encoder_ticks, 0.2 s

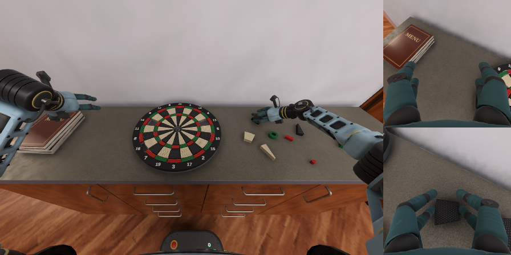R joints 75 53 -91 52 -47 41 -150, 680 -376 32, 60 43 -67, 58 -82 0, 33, tips 19 -25 130, 19 24 130, -19 30 131, -19 -31 131. L joints 24 62 0 122 -140 99 -41, 510 434 218, 61 35 -71, 50 -87 0, 112, tips 19 66 131, 19 -66 131, -19 -66 131, -19 66 131. Torso joints 742. Base. Head 0 47. Camera 133 0 521, 68 0 -73, 0 -100 0
2906,2649,1013,2638,1511,2515,338,33,19,-25,130,19,24,130,-19,30,131,-19,-31,131,2324,2759,2045,3436,452,3171,1583,112,19,66,131,19,-66,131,-19,-66,131,-19,66,131,742,0,0,2048,2048,2583

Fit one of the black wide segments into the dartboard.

2925,2662,1006,2659,1498,2519,360,31,19,-25,129,19,23,130,-19,22,129,-19,-23,129,2323,2759,2046,3436,452,3171,1583,112,19,66,131,19,-66,131,-19,-66,131,-19,66,131,742,0,0,2048,2048,2583
